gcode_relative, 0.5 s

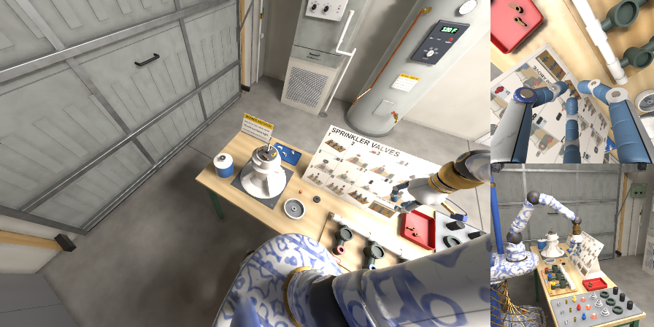R 489 -165 910, 0 -1 -100, -40 91 -1, 19, tips 0 -17 147, 16 9 147, -15 9 147. Base. Camera 1 190 1484, 48 31 -82, 54 -84 0

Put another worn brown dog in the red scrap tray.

G91 G1 X-12.8 Y103.4 Z57.2 A0.0 B-0.1 C8.6 S19.4
